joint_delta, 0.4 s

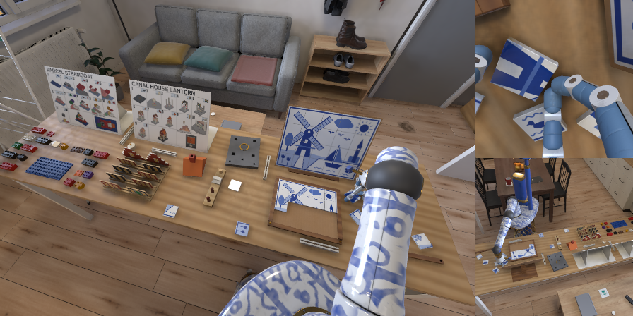R joints -23 68 -27 65 31 54 8, 643 95 16, -1 0 -100, 96 -27 -1, 40, tips 0 -71 147, 6 2 146, -6 2 146. Torso joints 534. Base. Head 45 54. Camera -8 203 789, 42 42 -81, 71 -71 0

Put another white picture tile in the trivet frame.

R500502501499500498500481t500507501i495499498m505499498 B500500500
